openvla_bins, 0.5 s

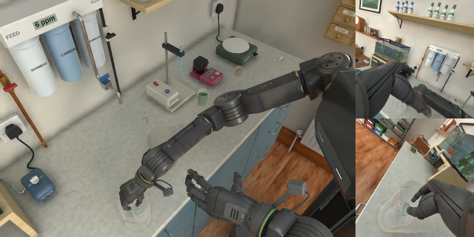R -142 278 858, -5 66 75, -88 32 -34, 6, tips 13 26 105, 13 53 105, 6 37 62, -8 34 55, -18 33 50. L 75 116 552, -14 -36 92, 98 5 17, 81, tips 13 10 103, 18 -89 104, 3 -89 105, -11 -90 102, -24 -88 86. Camera 923, 0 -66 -75

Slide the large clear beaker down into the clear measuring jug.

128 128 128 128 128 128 62 127 119 128 127 137 128 128 128 128 128 128 128 128 128 128 128 128 128 128 128 128 255 128 128 128 128 128 128 128 128 128 128 128 128 128 128 128
